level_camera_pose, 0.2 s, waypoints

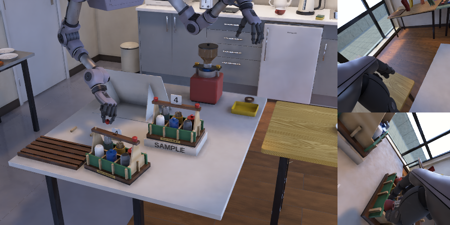R -294 814 1565, -14 92 -38, 86 -8 -50, 8, tips 14 31 124, 22 62 126, 5 45 63, -12 43 56, -28 40 52. L 373 488 1796, -17 98 -5, -59 -7 81, 96, tips 15 12 123, 26 -105 124, 5 -106 125, -16 -106 122, -40 -102 103. Base. Camera 966, 0 44 90, 100 1 0
R426704641486592462586492450008t500500500i500500500m500500500r500500500l500500500 L593622699483598495441493581096t500500500i500500500m500500500r500500500l500500500 B500500500

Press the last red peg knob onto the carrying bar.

R429698644489595471586495450000t502506498i499494498r500499501
